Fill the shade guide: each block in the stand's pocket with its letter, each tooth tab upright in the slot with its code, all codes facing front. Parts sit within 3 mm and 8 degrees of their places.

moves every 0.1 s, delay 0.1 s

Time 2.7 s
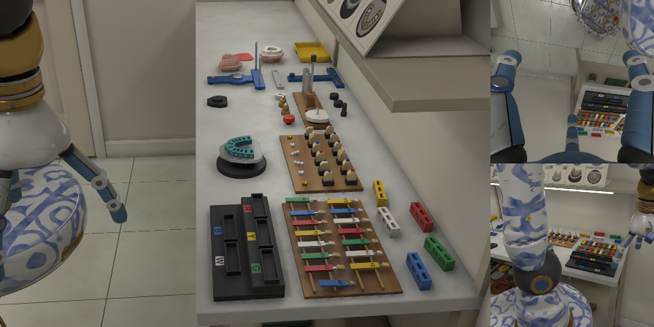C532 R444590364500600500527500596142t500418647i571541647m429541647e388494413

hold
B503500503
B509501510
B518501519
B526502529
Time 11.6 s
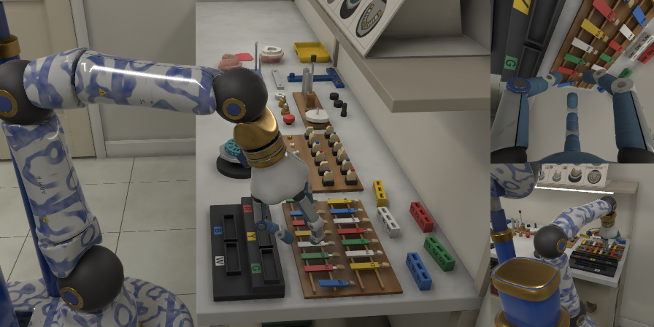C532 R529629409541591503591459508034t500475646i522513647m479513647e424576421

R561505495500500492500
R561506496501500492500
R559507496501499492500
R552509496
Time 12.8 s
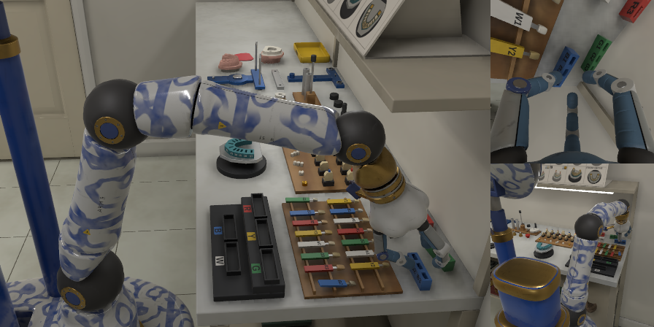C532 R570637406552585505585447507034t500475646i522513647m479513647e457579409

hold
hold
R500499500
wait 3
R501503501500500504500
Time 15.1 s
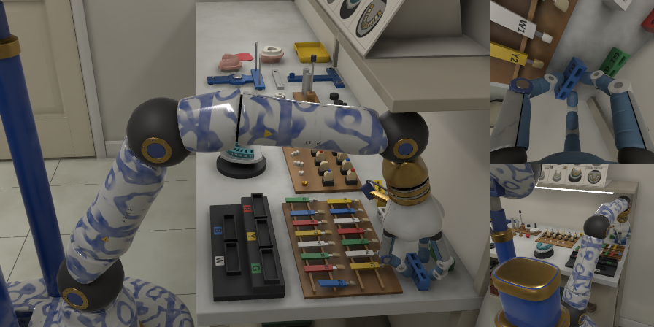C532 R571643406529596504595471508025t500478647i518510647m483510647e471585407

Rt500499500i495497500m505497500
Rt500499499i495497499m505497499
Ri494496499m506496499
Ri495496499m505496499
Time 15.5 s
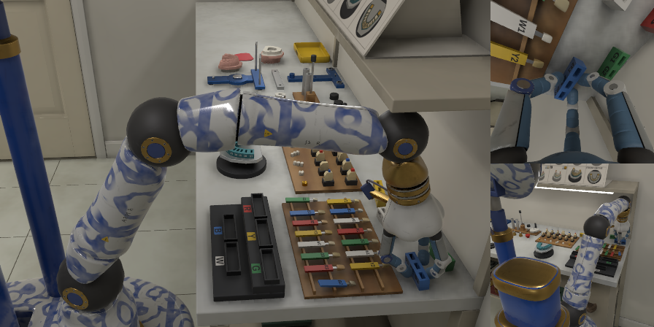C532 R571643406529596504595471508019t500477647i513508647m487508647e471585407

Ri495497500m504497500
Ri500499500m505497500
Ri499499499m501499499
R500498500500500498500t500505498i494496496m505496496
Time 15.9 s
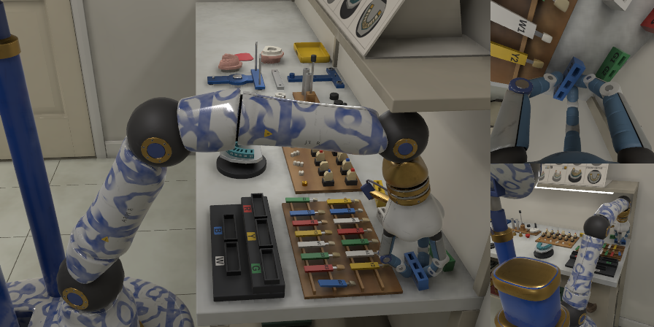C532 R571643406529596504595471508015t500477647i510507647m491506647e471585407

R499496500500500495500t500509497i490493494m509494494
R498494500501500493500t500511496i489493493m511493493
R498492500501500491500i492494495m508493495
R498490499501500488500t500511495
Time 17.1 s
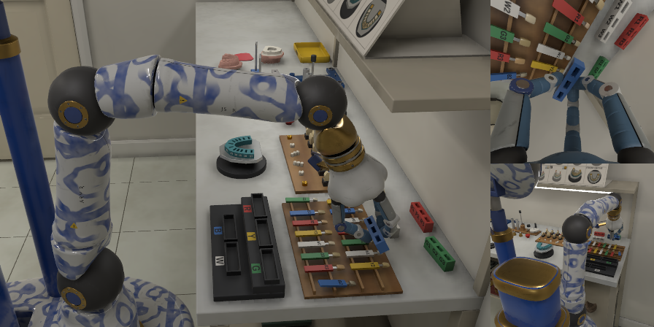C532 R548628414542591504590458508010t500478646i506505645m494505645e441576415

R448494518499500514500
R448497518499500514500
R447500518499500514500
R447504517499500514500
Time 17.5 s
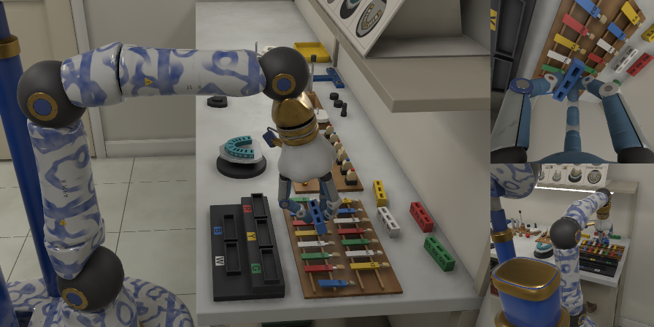C532 R525627422525597503596475509010t500478646i506505645m494505645e429576419

R448508517499500513500e475503511
R451512517499500513500
R454515517499500513500
R461516514499500511500
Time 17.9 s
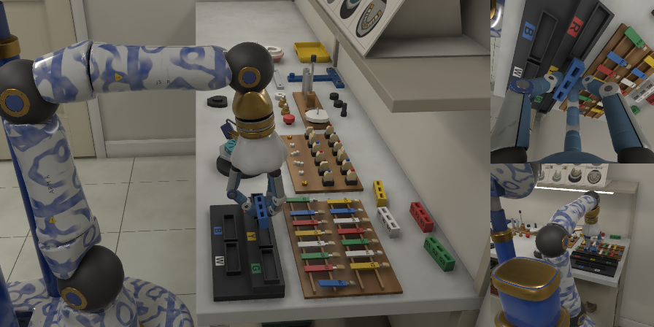C532 R504632429508600501599492509010t500478646i506505645m494505645e418577423

R470515511499500508500
R482511507500500506500
hold
R499501500
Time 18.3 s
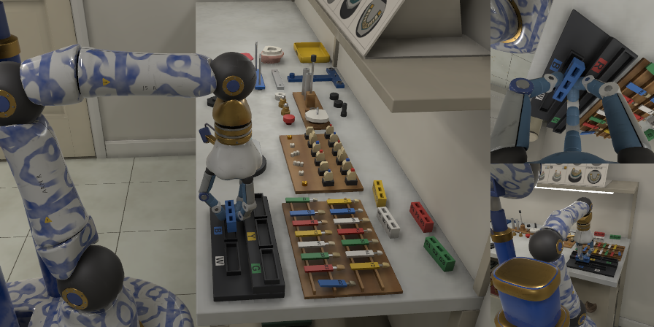C532 R495637432500600501600499509010t500478646i506505645m494505645e414578424

hold
hold
R500501499500500502500
R500503499500500503500
R500505499500500503500
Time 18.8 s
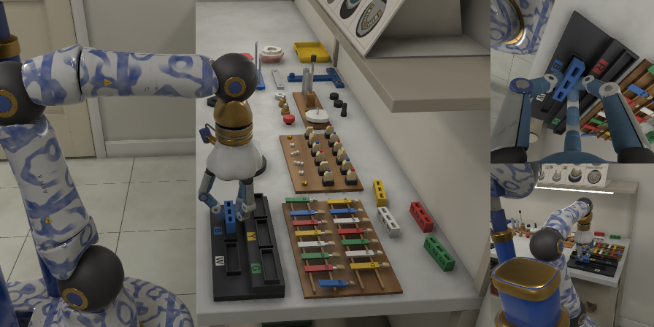C532 R495637432498600501600502509010t500478646i506505645m494505645e416578424

R500505499500500503500
R500505499
R501504500
R500504500
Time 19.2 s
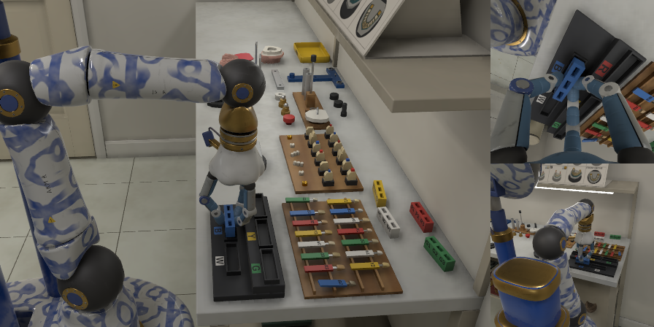C532 R495640432495600501599505509010t500478646i506505645m494505645e418577423

R500504500
hold
hold
hold
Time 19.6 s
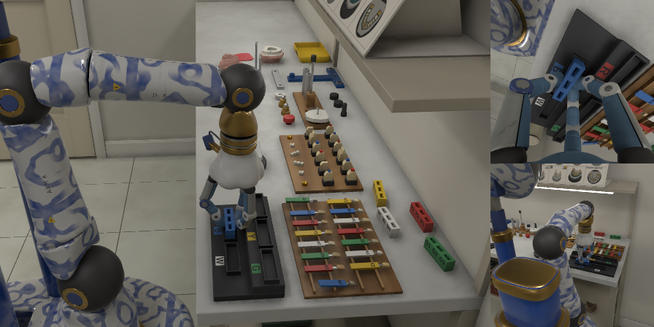C532 R495641432495600501599505509010t500478646i506505645m494505645e417577423

Rt500505498i495497497m504497497
R499500500t500500499i499500500m501500500
R498500500t500499500i501500500m499500500
Rt500498500i502500500m499500500
Rt500498500i502500500m498500500
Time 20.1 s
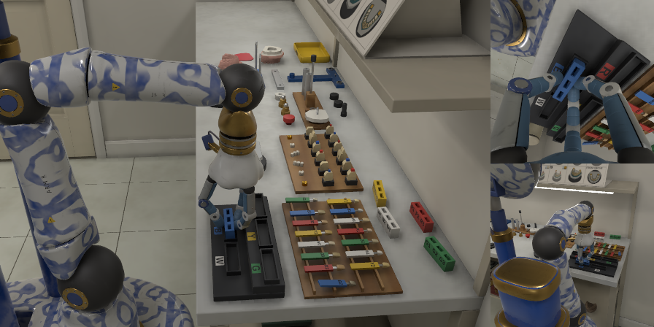C532 R495641432495600501599505509013t500476647i508506645m493506645e417578423

Rt500497500i503501500m497501500
R499499500t500496500i511505500m489505500
Rt500497500i513506501m485506501
Rt500501500i509504501m489505501
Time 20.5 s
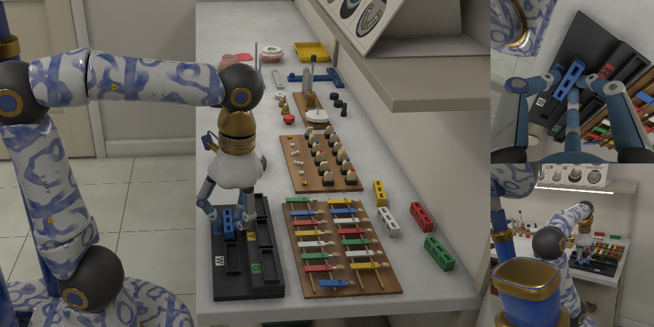C532 R494641432495600501599505509028t500472647i516510645m485510645e417578423

Rt500503500m495502501
Rt500504500
Rt500503500
R500499500t500501500i502501500m499500500
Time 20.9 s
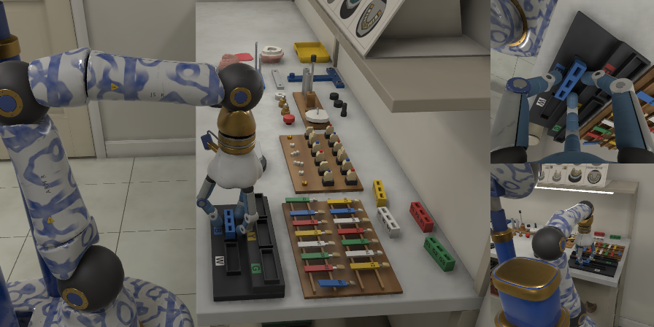C532 R494641432495600501599505509031t500476647i520512646m479512646e417578423

R502491500500501499500t500499500
R506482503500501498500t500499500
R517479510500501494500
R530481518500502490500
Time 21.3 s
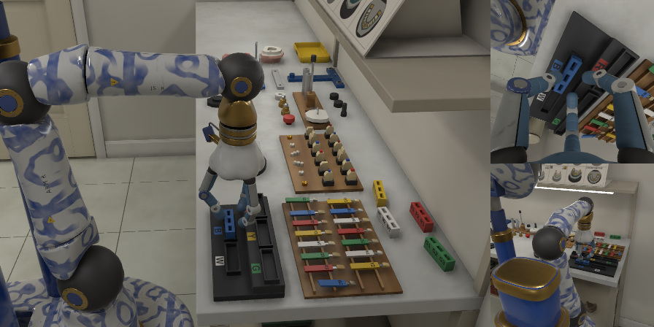C532 R498635434499600501600501508034t500475647i521513646m479512646e418577423

R543487525500502487500
R552494528500503486500
R556500529501503485500
R557503529501502485500
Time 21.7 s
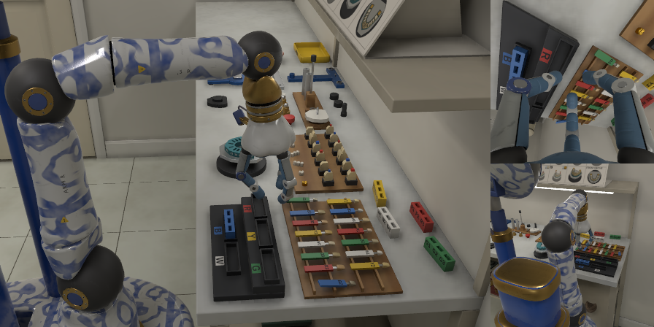C532 R519631445518598500598482504034t500475647i521513646m479512646e430576421

R557504528501502485500
R557505528501503484500
R557507527501503484500
R556508525501502485500
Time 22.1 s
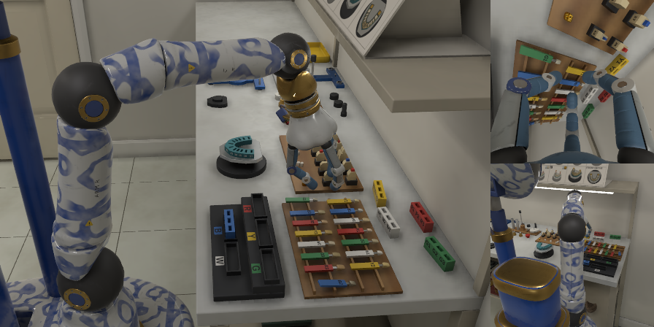C532 R543633456537593499593463499034t500475647i521513646m479512646e449577418

R552508519501502487500
R545507512501502489500
R536506506501501491500
R526504503501500494500
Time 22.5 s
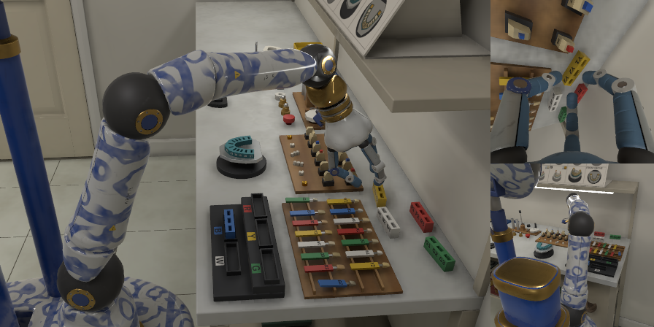C532 R563636462550587498587450496034t500475647i521513646m479512646e463581419

R514502501500500496500
hold
hold
R500500499500500500500
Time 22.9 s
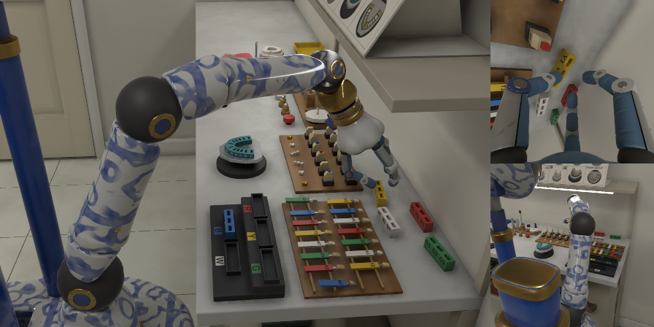C532 R567637462553585498585447496034t500475647i521513646m479512646e465582419

hold
hold
R500504500500501503500
R500507500500502507500
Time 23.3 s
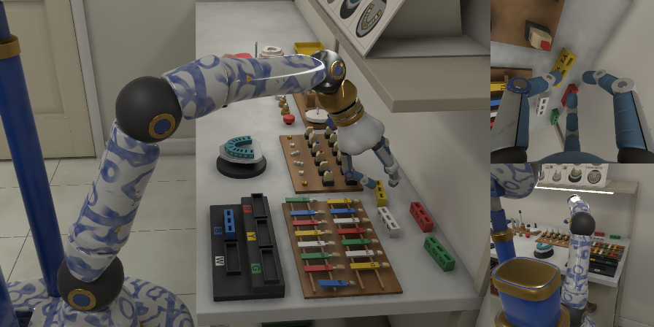C532 R567637462551586498586449496034t500475647i521513646m479512646e466582419

R500509500501502510500
R499509500501501510500
R500508499500501509500e518509498
R501506500500500507500
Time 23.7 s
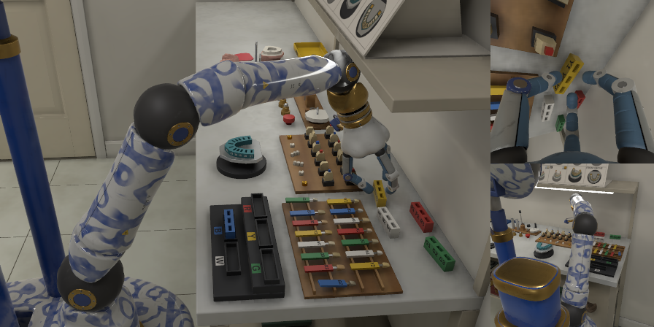C532 R566641462539592498592461494034t500475647i521513646m479512646e473586419

R501504500500500506500
R501504500500500505500
R501504500500500505500
R501503500500500504500
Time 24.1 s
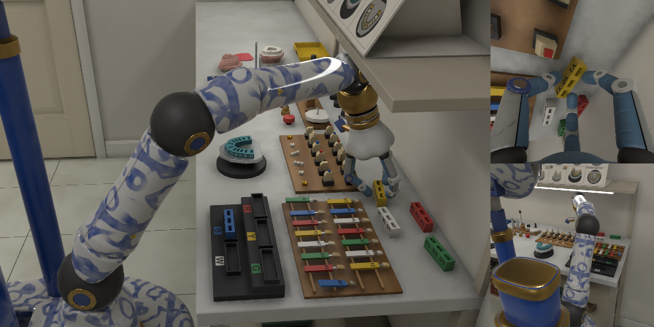C532 R566643462531595498595469494034t500475647i521513646m479512646e478588419

R500501500500500502500
hold
hold
Rt500503500i499499500m502499500
Rt500505500i497498500m504498500
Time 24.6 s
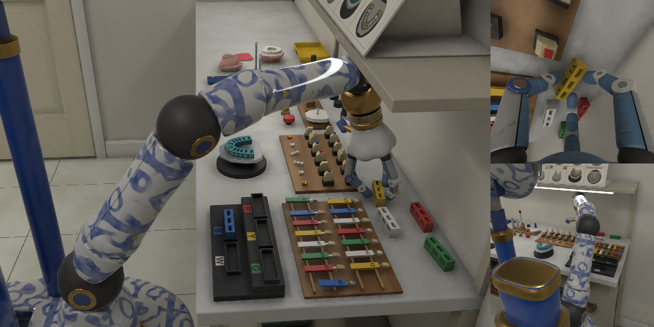C532 R566643462529596498595471494033t500476647i521513646m479512646e479589420

Rt500505500
Rt500505500i497498500m504498500
Rt500501500i496498500m504498500
Ri496498500m504497500
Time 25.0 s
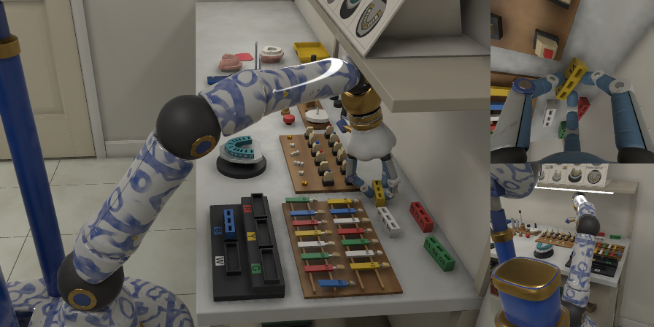C532 R566643462529596498595471494025t500480647i518511646m483511647e479589420

Rt500499500i496497500m504497500
Ri496497500m505497500
Ri496497500m502498500
Ri496497500m500500499
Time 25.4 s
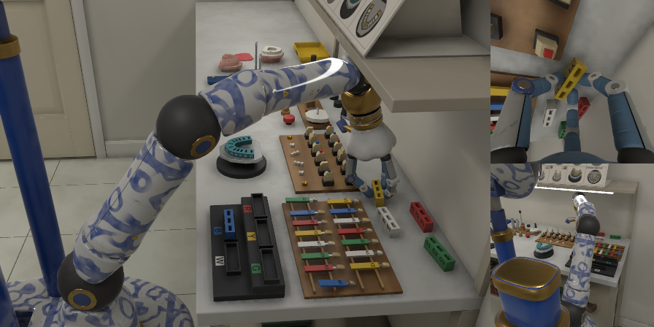C532 R566643462529596498595471494020t500478647i514509647m487508647e479589420

Ri495497499
Ri495496499
R500498500500500497500t500501499i495496499
R499495500500500494500t500504498i497497498m503498499
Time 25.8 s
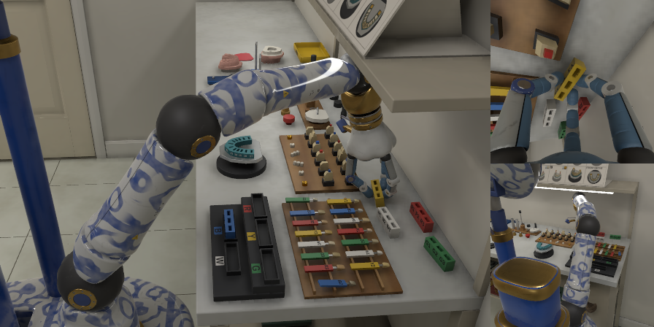C532 R567643462531595498595469494018t500478647i510507647m486509646e479589420

R498492500500500491500t500509497i494495496m507495497
R498491500500500490500t500512495i490493493m511493494
R498489500499500488500t500512495
R496487499499500488500t500512495i492491494m506494496
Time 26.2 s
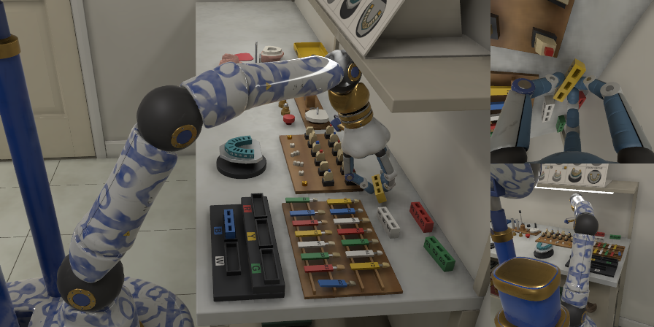C532 R566639462544590497589456494010t500480647i506507644m492507644e470584419

R489488494499499491500i495492496m503494498
R480490487500498497500i496491496
R469492478500498505500
R460494472500497511500
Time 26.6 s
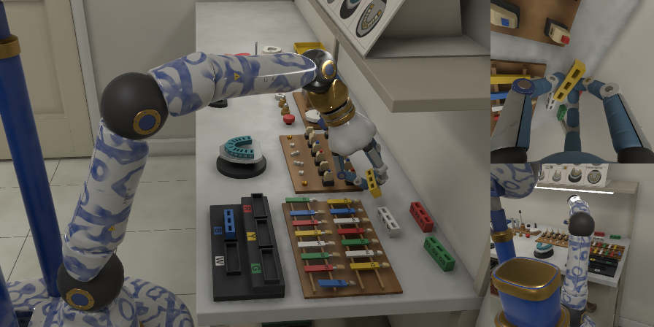C532 R558635456549587498587451496010t500479647i506506644m492506644e457579418

R456496469499497514500
R456496468499497515500i497490496
R456496467500496515500
R455496467500496516500
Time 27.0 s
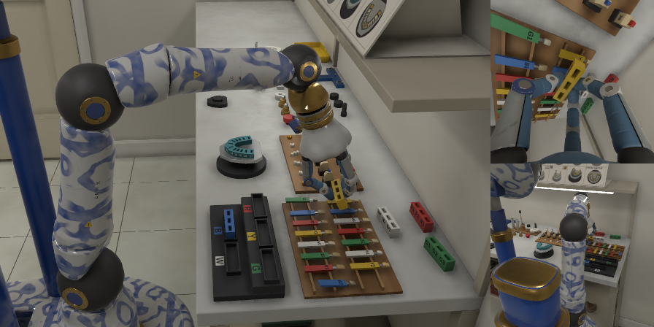C532 R539634443532595500595468501010t500479647i506506644m492506644e442576418

R455497468499497516500i493493495m506495496
R456497468499497516500
R458497470500496515500
R461498472500496514500
